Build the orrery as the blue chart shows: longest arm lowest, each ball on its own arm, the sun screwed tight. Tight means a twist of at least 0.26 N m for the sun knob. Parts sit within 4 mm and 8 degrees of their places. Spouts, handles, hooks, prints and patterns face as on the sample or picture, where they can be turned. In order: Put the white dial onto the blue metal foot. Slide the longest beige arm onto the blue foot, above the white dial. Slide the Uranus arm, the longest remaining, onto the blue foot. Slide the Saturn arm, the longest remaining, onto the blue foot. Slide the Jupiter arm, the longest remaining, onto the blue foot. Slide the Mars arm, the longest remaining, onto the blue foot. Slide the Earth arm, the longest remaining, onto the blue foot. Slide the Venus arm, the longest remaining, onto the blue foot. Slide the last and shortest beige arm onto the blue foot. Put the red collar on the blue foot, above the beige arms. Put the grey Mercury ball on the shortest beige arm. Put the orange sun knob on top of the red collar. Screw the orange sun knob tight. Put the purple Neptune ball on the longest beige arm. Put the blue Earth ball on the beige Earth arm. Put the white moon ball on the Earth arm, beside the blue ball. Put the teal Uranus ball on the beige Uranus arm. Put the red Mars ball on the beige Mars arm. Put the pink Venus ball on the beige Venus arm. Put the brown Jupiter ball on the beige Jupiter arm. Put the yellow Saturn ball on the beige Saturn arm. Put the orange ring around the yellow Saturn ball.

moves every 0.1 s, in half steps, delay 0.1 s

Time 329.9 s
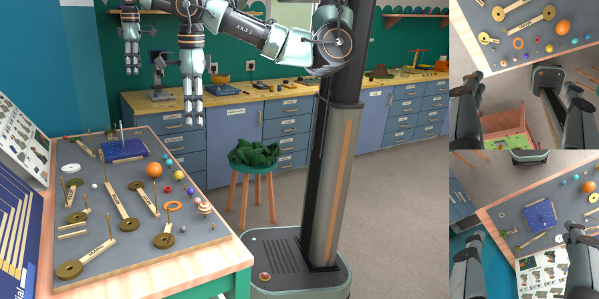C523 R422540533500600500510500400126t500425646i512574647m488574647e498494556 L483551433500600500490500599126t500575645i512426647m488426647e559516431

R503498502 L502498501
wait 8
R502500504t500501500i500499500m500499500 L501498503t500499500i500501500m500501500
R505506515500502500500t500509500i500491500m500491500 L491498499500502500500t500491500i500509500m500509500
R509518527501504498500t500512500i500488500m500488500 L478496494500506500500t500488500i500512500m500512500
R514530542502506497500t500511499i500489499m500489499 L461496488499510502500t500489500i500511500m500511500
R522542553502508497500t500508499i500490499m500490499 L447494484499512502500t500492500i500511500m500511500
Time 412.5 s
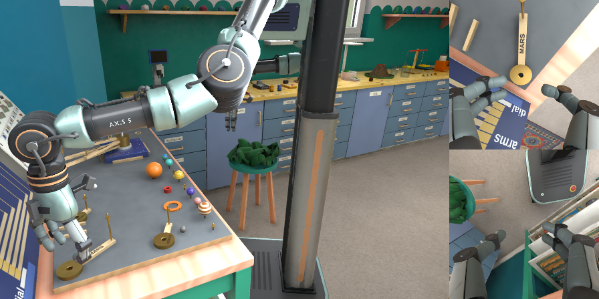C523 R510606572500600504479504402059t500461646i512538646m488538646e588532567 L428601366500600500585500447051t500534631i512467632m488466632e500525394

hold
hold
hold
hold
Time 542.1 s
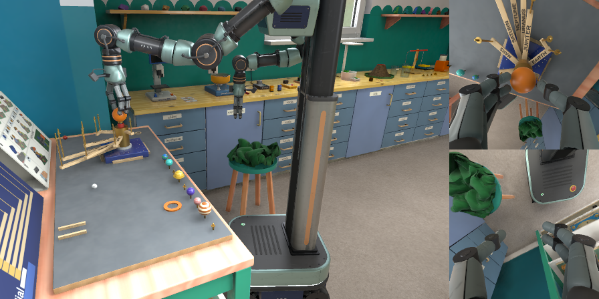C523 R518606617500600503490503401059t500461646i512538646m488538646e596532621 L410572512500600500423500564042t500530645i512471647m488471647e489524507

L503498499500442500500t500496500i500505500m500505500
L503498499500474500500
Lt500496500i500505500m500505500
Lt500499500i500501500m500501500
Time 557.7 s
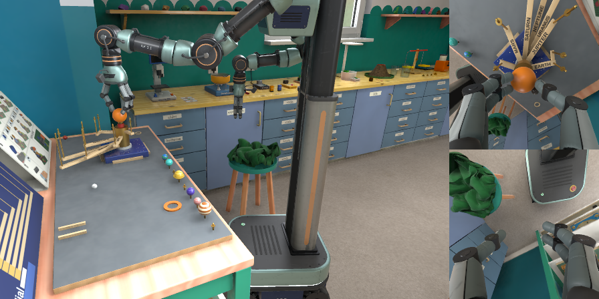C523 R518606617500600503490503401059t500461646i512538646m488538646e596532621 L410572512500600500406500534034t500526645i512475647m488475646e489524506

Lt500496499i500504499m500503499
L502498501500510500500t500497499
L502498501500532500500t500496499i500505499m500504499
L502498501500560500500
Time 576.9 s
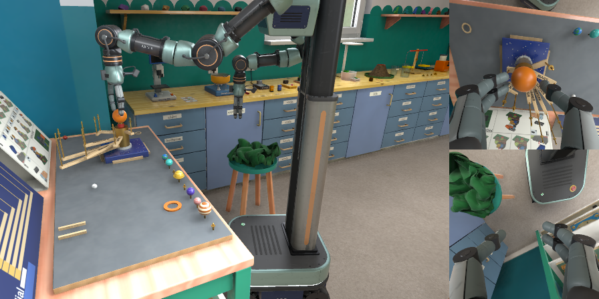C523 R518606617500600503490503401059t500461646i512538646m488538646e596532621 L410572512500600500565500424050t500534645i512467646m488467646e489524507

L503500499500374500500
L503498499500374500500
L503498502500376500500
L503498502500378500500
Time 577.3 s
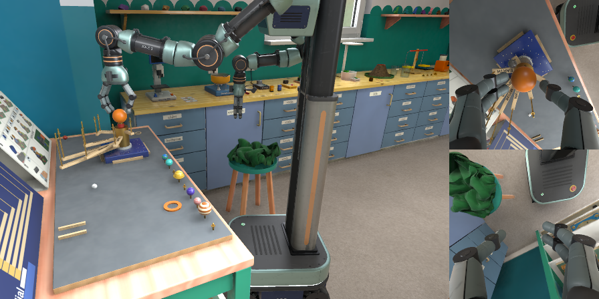C523 R518606617500600503490503401059t500461646i512538646m488538646e596532621 L411572512500600500600500502050t500534645i512467646m488467646e489525507

L502498501500376500500
L502498501502376501500
L502498501502378501500
L502498501500382500500
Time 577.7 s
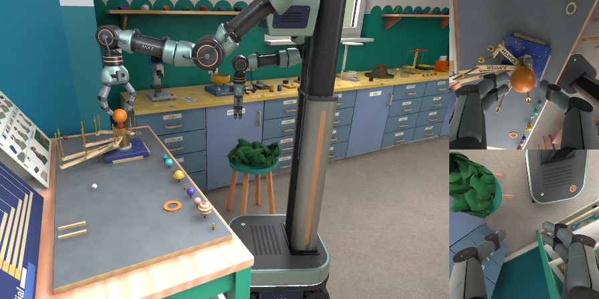C523 R518606617500600503490503401059t500461646i512538646m488538646e596532621 L411573512500600500571500570050t500534645i512467646m488467646e489524507

L500498500500402500500
L500500500500426500500
L501508498500460500500
L503516499
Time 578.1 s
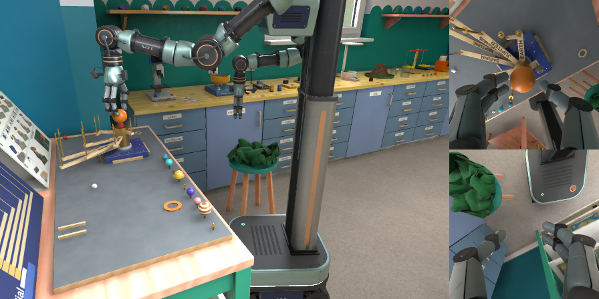C523 R518606617500600503490503401059t500461646i512538646m488538646e596532621 L410573512500600500516500599050t500534645i512467646m488467646e489524507

L503522499500498500500
L503520499t500496500i500503500m500504500
L503512499i500504500m500505500
Lt500495500i500504500m500505500
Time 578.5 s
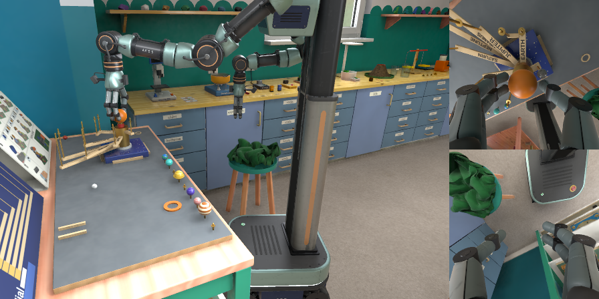C523 R518606617500600503490503401059t500461646i512538646m488538646e596532621 L410577512500600500513500599046t500532645i512469646m488469647e489525507

Lt500496500i500504500m500505500
Lt500495499m500504499
Lt500483495i500513497m500513497
Lt500472489i500522494m500522493
Lt500471488i500523493m500523492
L502498501500502500500t500473489m500523493
L502496501502518501500t500475491i500522494m500522494
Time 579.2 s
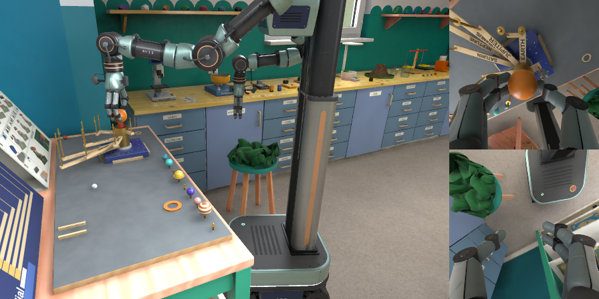C523 R518606617500600503490503401059t500461646i512538646m488538646e596532621 L410578512500600500514500599038t500527645i512471646m488472646e490525507

L503496499502540501500t500476491i500521494m500521494
L503496499500568500500t500477492i500520495m500520495
L503496499500588500500m500519495
L503496499500598500500t500478493i500519495
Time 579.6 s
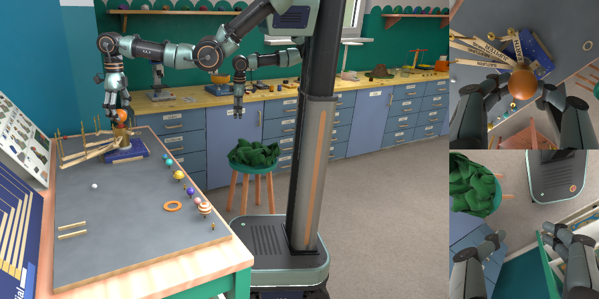C523 R518606617500600503490503401059t500461646i512538646m488538646e596532621 L411578512500600500546500589039t500527645i512471646m488472646e490525507

L503496499502598501500
L502496501500600500500i500518495m500518495
L502496501500598500500t500479493
L502496501500582500500m500517495
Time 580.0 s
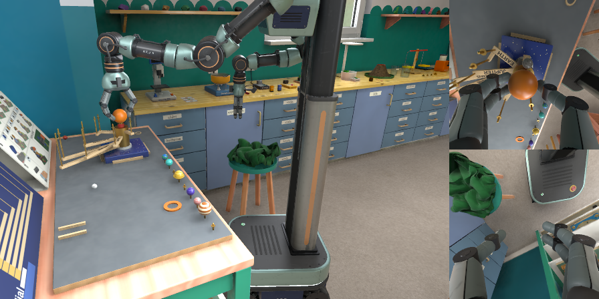C523 R518606617500600503490503401059t500461646i512538646m488538646e596532621 L411578512500600500588500547039t500528645i512471646m488473646e490525507

L502496501500560500500
L502496501500534500500
hold
hold
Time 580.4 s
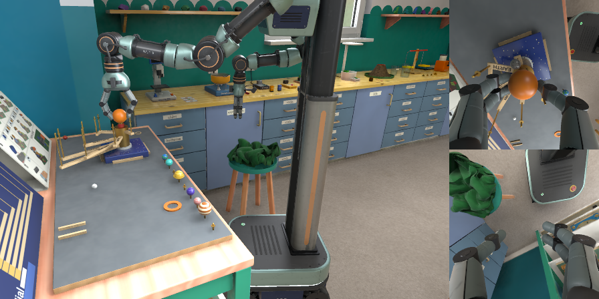C523 R518606617500600503490503401059t500461646i512538646m488538646e596532621 L411578512500600500600500506039t500528645i512471646m488473646e490525507

hold
L502496501500514500500
L502496501500526500500
L502496501500534500500
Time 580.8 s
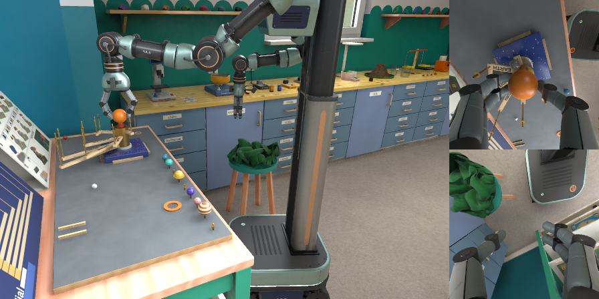C523 R518606617500600503490503401059t500461646i512538646m488538646e596532621 L411578512500600500600500499039t500528645i512471646m488473646e490525507

L503496499500532500500
L503496499500522500500
hold
hold
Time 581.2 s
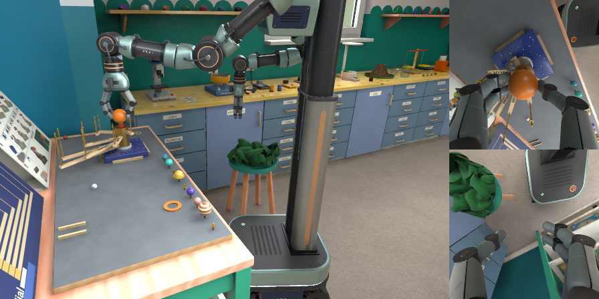C523 R518606617500600503490503401059t500461646i512538646m488538646e596532621 L411578512500600500599500483039t500528645i512471646m488473646e490525507

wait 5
Lt500490497i500509498m500508498
Lt500501500i500501500m500501500
Lt500501500i500499500m500499500
L503496502t500502500i500497500m500497500
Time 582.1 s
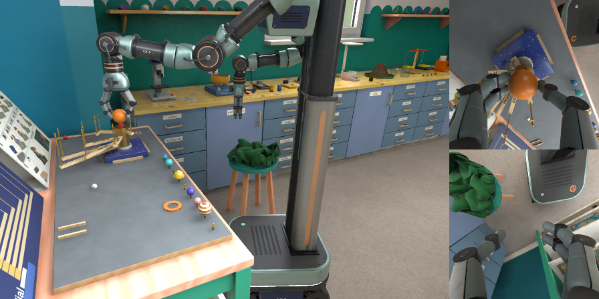C523 R518606617500600503490503401059t500461646i512538646m488538646e596532621 L411577512500600500598500482042t500530645i512470646m488471647e490525506

L503496502t500503500i500497500m500496500
hold
Li500499500
Lt500502500m500499500
Lm500499500
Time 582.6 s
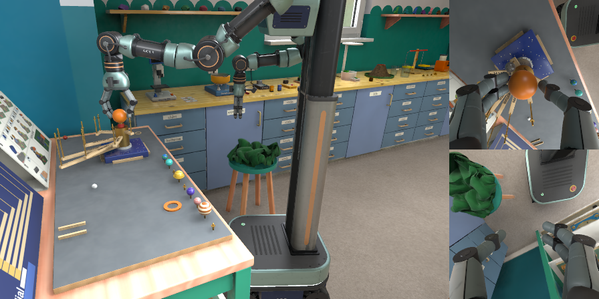C523 R518606617500600503490503401059t500461646i512538646m488538646e596532621 L411577512500600500598500482049t500533645i512467646m488468647e490525507

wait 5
L501500498
hold
Lt500501500
L503498499
hold
L503498499502488501500
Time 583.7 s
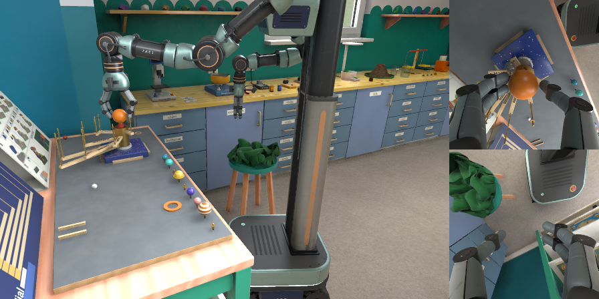C523 R518606617500600503490503401059t500461646i512538646m488538646e596532621 L411578512500600500598500482050t500534645i512467646m488467647e490525506

L503498499502466501500
L503498499500436500500
L502498501500408500500
L501498503500390500500
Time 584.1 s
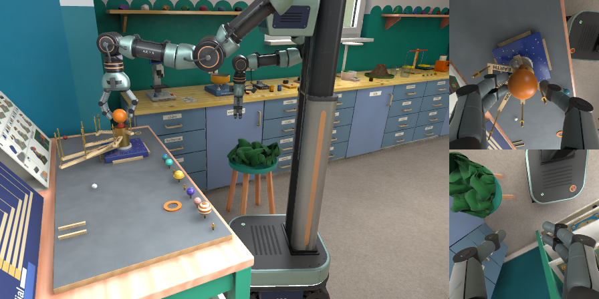C523 R518606617500600503490503401059t500461646i512538646m488538646e596532621 L411578512500600500599500513050t500534645i512467646m488467647e490525506

L502498501500384500500
L502496501500382500500
L502496501500380500500
L502498501500394500500
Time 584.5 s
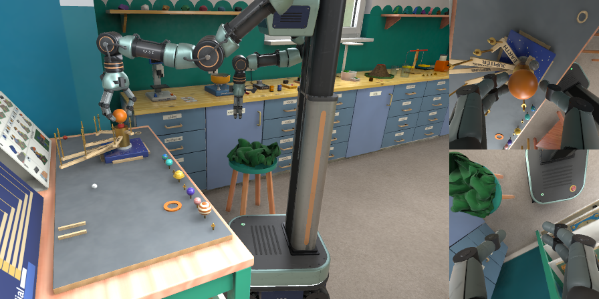C523 R518606617500600503490503401059t500461646i512538646m488538646e596532621 L411577512500600500559500581050t500534645i512467646m488467647e490525507

L503498499500414500500
L503498499500446500500t500496500i500505500m500505500
L503498499500474500500
Lt500496500i500505500m500505500
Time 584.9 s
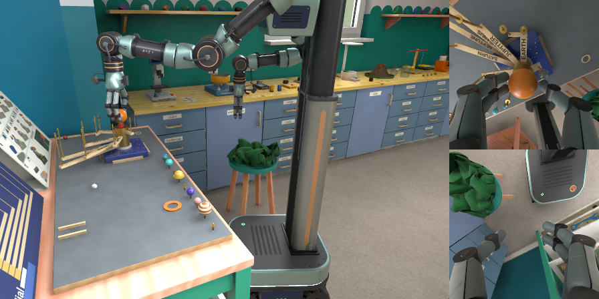C523 R518606617500600503490503401059t500461646i512538646m488538646e596532621 L411577512500600500509500600045t500532645i512469647m488470647e490525507

Lt500496500i500499500m500504500
Lt500496500m500501500
Lt500489498i500509498m500509498
Lt500478493i500519495m500518495
L501498498t500471488i500525492m500525491
L501498498500510500500t500475490i500522494m500522493
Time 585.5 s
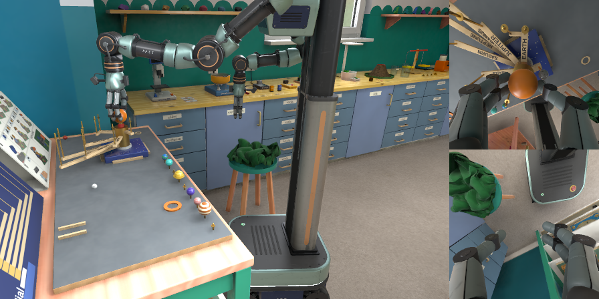C523 R518606617500600503490503401059t500461646i512538646m488538646e596532621 L411578512500600500509500600038t500528645i512471646m488473646e490525507

L501496498500530500500t500476491
L503496499501546503500t500477492i500520495m500519494
L503496499502552501500t500478493i500519496m500518495
L503496499500544500500t500479493i500518496
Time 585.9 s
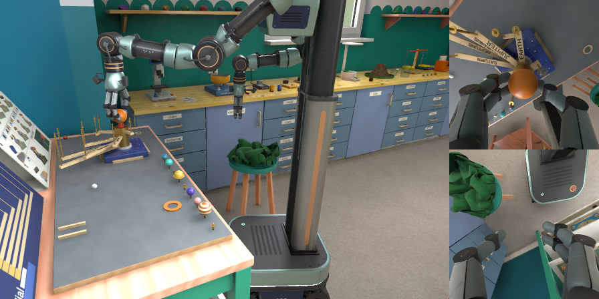C523 R518606617500600503490503401059t500461646i512538646m488538646e596532621 L411578512500600500530500595038t500528645i512471646m488473646e490525507

Lt500480493m500517495
L502496501500508500500t500481494i500517496m500516496
Lm500515496
Lt500482494i500516496
Lt500491497i500508498m500508498
Lt500499500i500501500m500501500
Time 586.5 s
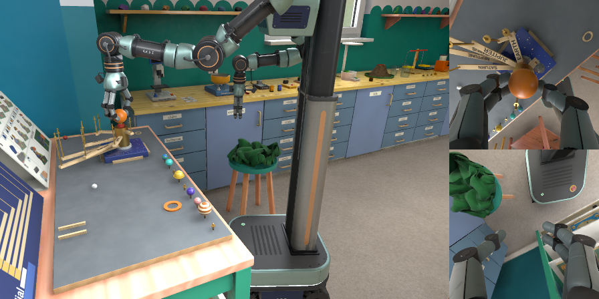C523 R518606617500600503490503401059t500461646i512538646m488538646e596532621 L411578512500600500543500590039t500528645i512471647m488473646e490525507

Lt500501500i500499500m500499500
Lt500502500i500498500m500497500
Lt500503500i500497500m500496500
Lt500503500i500497500
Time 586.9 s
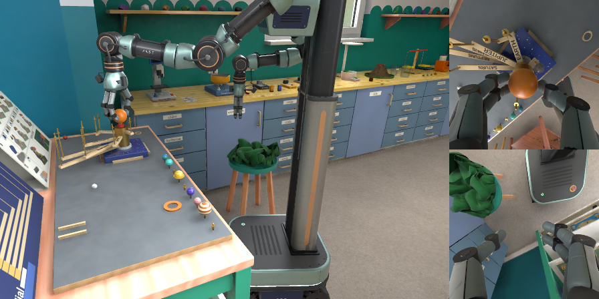C523 R518606617500600503490503401059t500461646i512538646m488538646e596532621 L411577512500600500544500590044t500531645i512468647m488471647e490525507

hold
Lt500502500i500499500m500498500
L503494499
L503484499
L505474496t500501500m500499500
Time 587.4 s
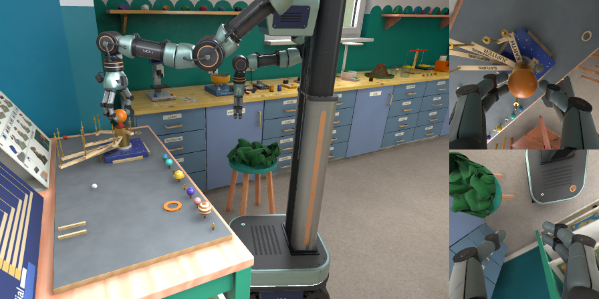C523 R518606617500600503490503401059t500461646i512538646m488538646e596532621 L411577512500600500544500590049t500534645i512466647m488468647e490525507

L508472491
L520476479500502500500
L533480466500506500500
L536486461500506500500t500509500i500492500m500491500
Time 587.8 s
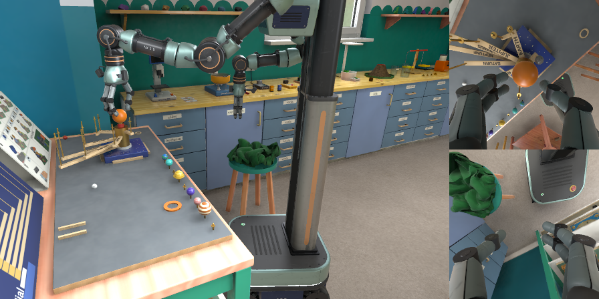C523 R518606617500600503490503401059t500461646i512538646m488538646e596532621 L413572509500600500545500589050t500534645i512466647m488467647e491526506

L530492467500504500500t500517500i500484500m500483500
L530498467500504500500t500523500i500477500m500476500
L537504459500506500500t500523501i500475500m500474500
L552514442500508500500t500523501i500475500m500475500
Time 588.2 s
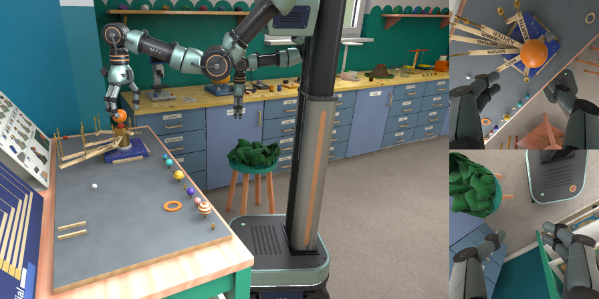C523 R518606617500600503490503401059t500461646i512538646m488538646e596532621 L420571502500600500548500587089t500554646i512448647m488447647e496531502

L565526427500510500500t500516500i500483499m500483499
L569538422500512500500i500491499
L565548427500512500500t500505499
L553546441498508499500t500502499
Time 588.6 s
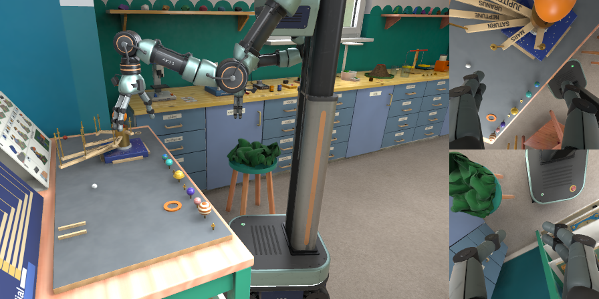C523 R518606617500600503490503401059t500461646i512538646m488538646e596532621 L432577488499600500555500584126t500573646i512427647m488427647e507540492

L538538457499506497500
L525528471500504500500
L524528477500504500500t500501500
L526534473500504500500
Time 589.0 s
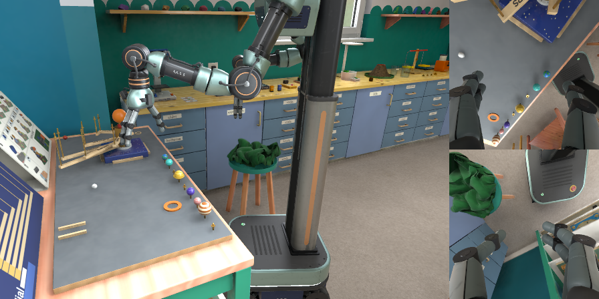C523 R518606617500600503490503401059t500461646i512538646m488538646e596532621 L439585479500600500558500581126t500575645i512426646m488426647e516544484

L531548468500504500500
L530554469500504500500
L520544479
L507526493
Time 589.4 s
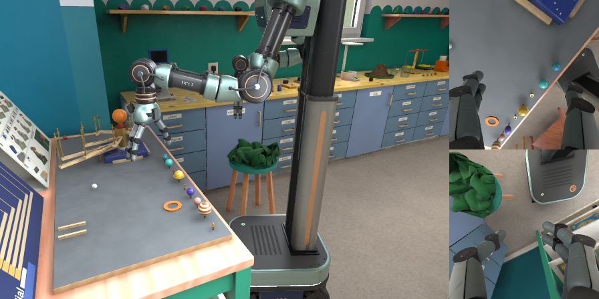C523 R518606617500600503490503401059t500461646i512538646m488538646e596532621 L445594474500600500561500579126t500576646i512426646m488426647e523545478

L503510499
hold
hold
hold
hold
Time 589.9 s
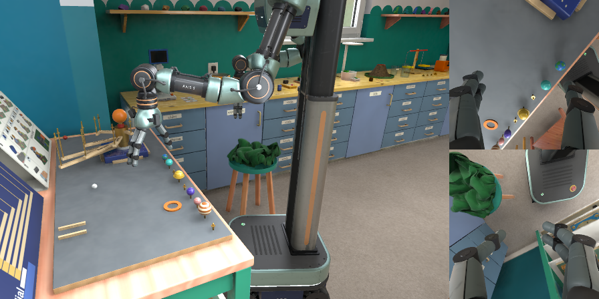C523 R518606617500600503490503401059t500461646i512538646m488538646e596532621 L445597473500600500561500579126t500576646i512426646m488426647e524546478

hold
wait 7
L510498492500502500500t500491500i500509500m500508500
L519498481500504500500t500488500i500512500m500512500
L534500464500506500500t500489500i500511500m500511500
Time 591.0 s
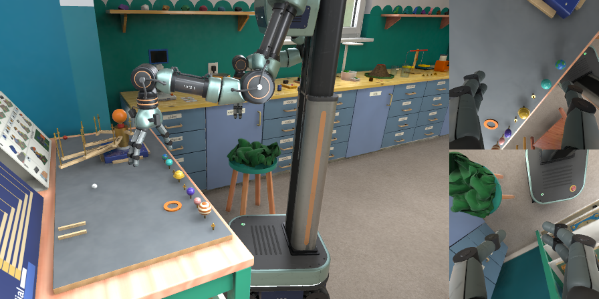C523 R518606617500600503490503401059t500461646i512538646m488538646e596532621 L446597472500600500561500579121t500570646i512432647m488431647e524546477

L543500453500506500500t500492499i500511499m500511499
L551500444500508500500t500493500i500511500m500511500
L552500442500508500500t500494500i500511500m500511500
L551500444500508500500t500494500i500512500m500512500
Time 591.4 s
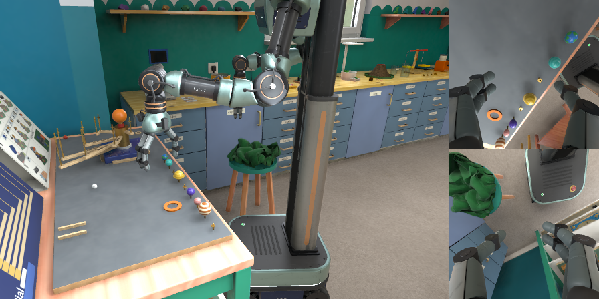C523 R518606617500600503490503401059t500461646i512538646m488538646e596532621 L456597461500600500566500575093t500558646i512447647m488448647e535544464

L549502446500508500500t500493500i500512496m500512496
L552500442500508500500t500492500i500512491m500512491
L552500442502508501500t500491500i500513485m500513485
L552500442500508500500t500491497i500511488m500511488
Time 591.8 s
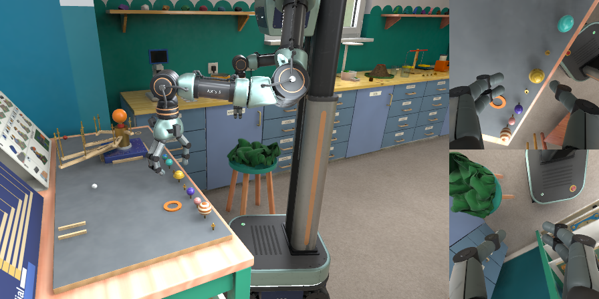C523 R518606617500600503490503401059t500461646i512538646m488538646e596532621 L464598451500600500569500572071t500550646i512462640m488462641e542540454

L549502446500508500500t500491493i500510493m500510493
L549502446500508500500t500491490i500510498m500510498
L546500448500508500500t500488486i500506499m500506499
L537500459500506500500t500489490i500505500m500505500
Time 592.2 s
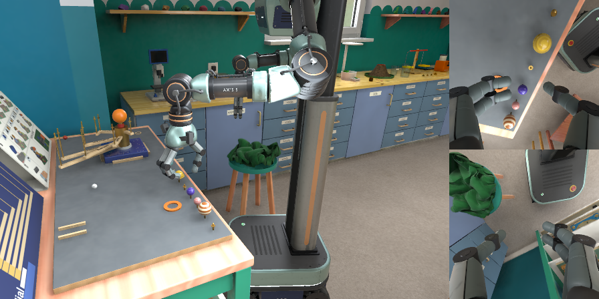C523 R518606617500600503490503401059t500461646i512538646m488538646e596532621 L476598438500600500574500567042t500535635i512476631m488476631e554527437

L526500473500504500500t500492495
L513502487t500494499i500502500m500502500
L505504496t500495500
Lt500495500
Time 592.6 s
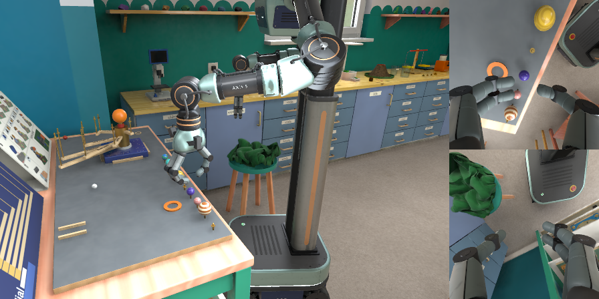C523 R518606617500600504490503401059t500461646i512538646m488538646e596532621 L479599434500600500575500566031t500527630i512478631m488479631e556522434

hold
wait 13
L501498503
hold
hold
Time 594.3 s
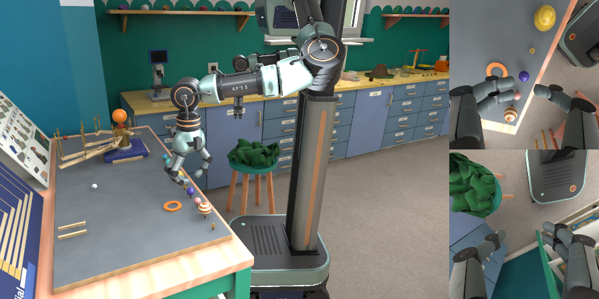C523 R518606617500600504490503401059t500461646i512538646m488538646e596532621 L479599434500600500575500566027t500523630i512479631m488479631e556523434

L499498502
hold
L501500503
L501510503
L499524502
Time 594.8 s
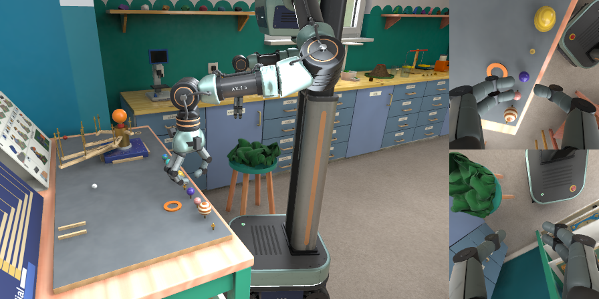C523 R518606617500600504490503401059t500461646i512538646m488538646e596532621 L479600434500600500575500566027t500523630i512479631m488479631e556524435

L499538502
L501542503
L501534503
L499522502
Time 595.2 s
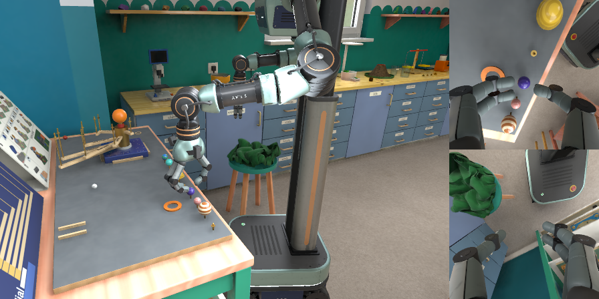C523 R518606617500600504490503401059t500461646i512538646m488538646e596532621 L479606435500600500575500566027t500523630i512479631m488479631e555528439

hold
L502502501
hold
Lt500493500i500505500m500505500
Lt500491500
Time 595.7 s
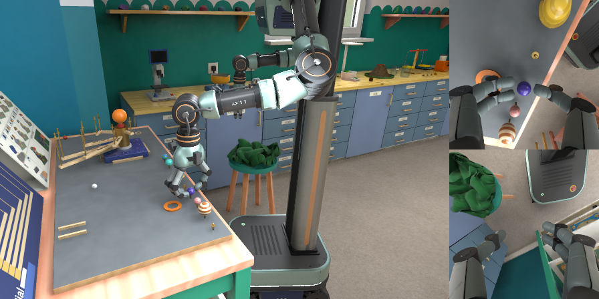C523 R518606617500600504490503401059t500461646i512538646m488538646e596532621 L479610435500600500575500566027t500523630i512479631m488479631e555530441

Lt500497500i500505500m500505500
Lt500503500i500505500m500505500
Lt500502499i500501499m500501499
Lt500497498i500502499m500502499
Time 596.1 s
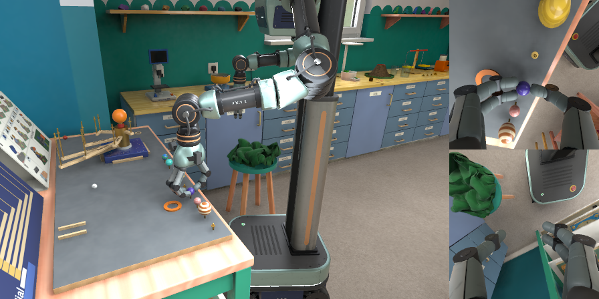C523 R518606617500600503490503401059t500461646i512538646m488538646e596532621 L479609435500600500575500566017t500518630i512484631m488484631e555530441

Lt500494497i500503498m500503498
Lt500497500i500503500m500502500
Lt500500501i500500501m500501500
Lt500498499i500502499m500502499
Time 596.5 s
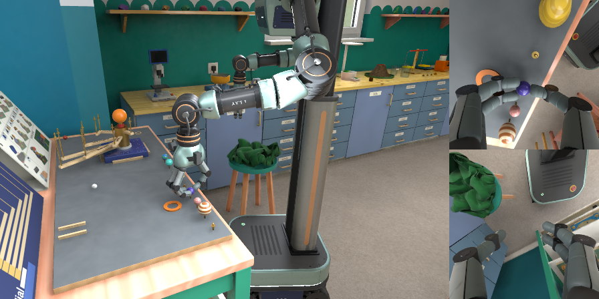C523 R518606617500600504490503401059t500461646i512538646m488538646e596532621 L479609435500600500575500566014t500517629i512486630m488486630e555530441

Lt500496497i500503498m500504498
hold
Lt500496498i500504498m500505498
Lt500496499
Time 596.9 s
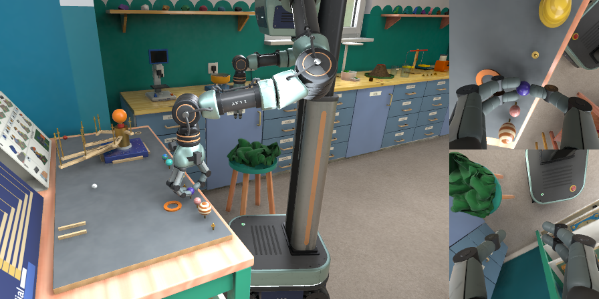C523 R518606617500600504490503401059t500461646i512538646m488538646e596532621 L479610435500600500575500566013t500516628i512486630m488486630e555530441

hold
hold
L501490503
L501480503
